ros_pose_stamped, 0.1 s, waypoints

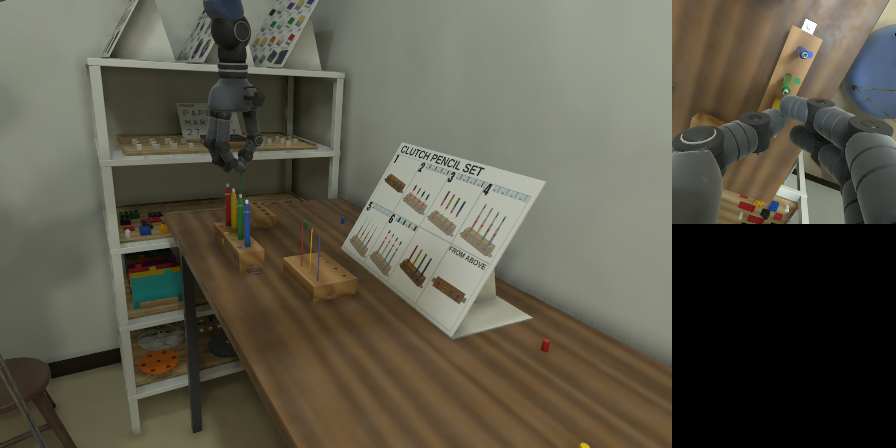R 627 20 219, 4 2 -100, -99 -16 -4, 0, tips 0 -10 176, 15 5 175, -15 16 178. Base. Camera 178 -846 412, 62 72 -32, 77 -64 5
pose: {position: {x: 0.6267, y: 0.0198, z: 0.2192}, orientation: {x: -0.762, y: 0.647, z: -0.009, w: 0.021}}
gripper: {position: 0.0000}
thumb: {thumb_x: 0.0000, thumb_y: -0.0097, thumb_z: 0.1756}
index: {index_x: 0.0152, index_y: 0.0052, index_z: 0.1747}
middle: {middle_x: -0.0152, middle_y: 0.0164, middle_z: 0.1781}
base: {forward: 0.0000, left: 0.0000, turn_left: 0.000}

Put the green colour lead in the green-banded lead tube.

pose: {position: {x: 0.6268, y: 0.0193, z: 0.2035}, orientation: {x: -0.762, y: 0.647, z: -0.009, w: 0.022}}
thumb: {thumb_x: 0.0000, thumb_y: -0.0081, thumb_z: 0.1749}
index: {index_x: 0.0152, index_y: 0.0027, index_z: 0.1735}
middle: {middle_x: -0.0152, middle_y: 0.0170, middle_z: 0.1783}
base: {forward: -0.0002, left: 0.0002, turn_left: 0.000}
